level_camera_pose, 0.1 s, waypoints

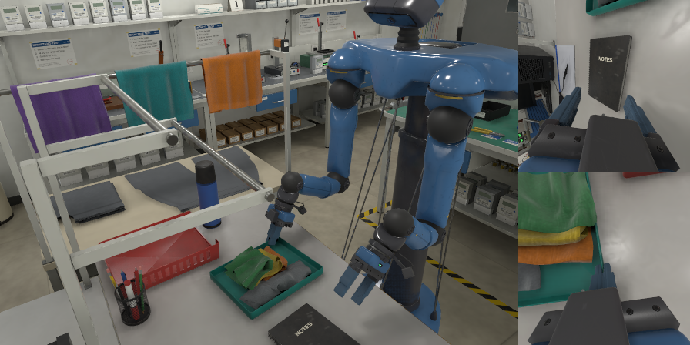R 3 812 1081, -36 89 -28, -61 0 79, 3. L 196 721 721, -60 71 -37, 60 71 37, 80. Base. Camera 834, -2 45 89, 100 5 0
R501703520464589472439500579003 L549680430440571463560571537080 B500500500

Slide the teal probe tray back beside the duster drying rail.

R495703516461588473443500582000 L549680430440571464561570537080
